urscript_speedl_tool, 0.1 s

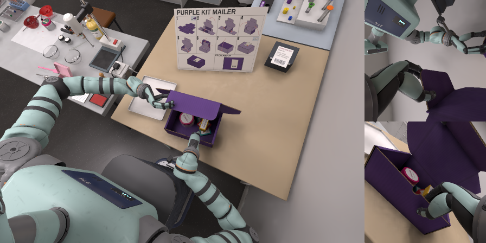R -35 751 163, 8 97 23, 31 -24 92, 12, tips 12 27 104, 14 52 105, 5 52 106. L -116 576 286, 100 3 0, -1 48 88, 35, tips 11 -16 104, 18 -63 105, 3 -63 105. Base. Camera 1623, -12 94 32, 99 13 0

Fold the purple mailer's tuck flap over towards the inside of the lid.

speedl(in_tool([0.000, 0.000, 0.000, 0.00, 0.00, 0.00]), a=5) # right
rq_move(112) # right
set_thumb([-0.004, -0.047, 0.005]) # right
set_index([0.006, 0.054, 0.000]) # right
set_middle([-0.002, 0.052, 0.004]) # right
speedl(in_tool([-0.108, 0.017, 0.025, -0.22, 0.43, -1.58]), a=5) # left
rq_move(154) # left
set_thumb([0.010, -0.001, -0.001]) # left
set_index([0.000, 0.000, 0.000]) # left
set_middle([0.000, 0.000, 0.000]) # left
set_base([0.000, 0.000, 0.00])
